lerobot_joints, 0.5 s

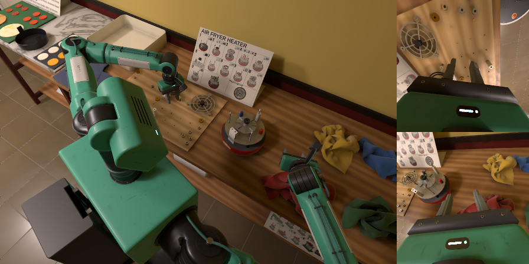R joints 69 69 -69 131 54 -51 40, 567 -215 1101, 69 42 -59, 52 -85 0, 52. L joints 97 74 -101 124 89 -85 -53, 456 362 1007, 0 -1 -100, -98 20 0, 34. Torso joints 677. Base. Camera -10 -323 1887, 40 43 -81, 74 -67 1
{"right_j1.pos": 69.2, "right_j2.pos": 68.6, "right_j3.pos": -68.7, "right_j4.pos": 131.4, "right_j5.pos": 54.3, "right_j6.pos": -50.6, "right_j7.pos": 39.6, "right_grip.pos": 47, "left_j1.pos": 97.1, "left_j2.pos": 74.2, "left_j3.pos": -101.4, "left_j4.pos": 123.6, "left_j5.pos": 89.3, "left_j6.pos": -84.7, "left_j7.pos": -52.7, "left_grip.pos": 31, "t1.pos": 677.1, "forward.pos": 0.0, "left.pos": 0.0, "turn_left.pos": 0.0}

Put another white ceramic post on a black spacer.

{"right_j1.pos": 69.2, "right_j2.pos": 68.5, "right_j3.pos": -68.8, "right_j4.pos": 131.2, "right_j5.pos": 54.3, "right_j6.pos": -50.6, "right_j7.pos": 39.5, "right_grip.pos": 47, "left_j1.pos": 91.4, "left_j2.pos": 89.2, "left_j3.pos": -103.6, "left_j4.pos": 126.4, "left_j5.pos": 82.9, "left_j6.pos": -79.9, "left_j7.pos": -50.1, "left_grip.pos": 31, "t1.pos": 677.1, "forward.pos": 0.1, "left.pos": 0.2, "turn_left.pos": 0.0}
